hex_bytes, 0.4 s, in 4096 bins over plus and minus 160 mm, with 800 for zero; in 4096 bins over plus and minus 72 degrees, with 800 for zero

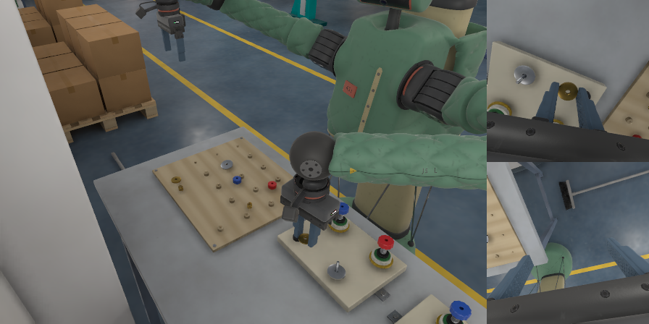R -238 406 1178, 0 100 0, -51 0 86, 110. L 115 587 534, 0 100 0, -69 0 73, 27. Camera 1497, -2 59 81, 100 3 0

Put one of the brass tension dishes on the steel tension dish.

7FC7F27F87FC80180200079549481B7F97FF7BDCBB
